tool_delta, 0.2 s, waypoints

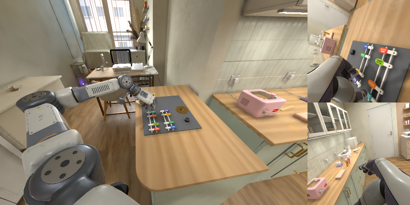R 498 69 -65, 20 55 81, 96 -28 -5, 96, tips 15 -12 123, 21 106 124, 4 106 125, -13 107 122, -28 104 102. L -28 391 512, 13 93 35, -94 0 33, 12, tips 15 -28 124, 15 -67 125, 6 -43 74, -10 -40 66, -22 -39 60. Base. Head 43 34. Camera 493, 0 56 83, 100 0 0

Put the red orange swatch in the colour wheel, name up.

R500500500 L528468497515500536499t500500500i500500500m500500500l500500500 B500500500 E500500
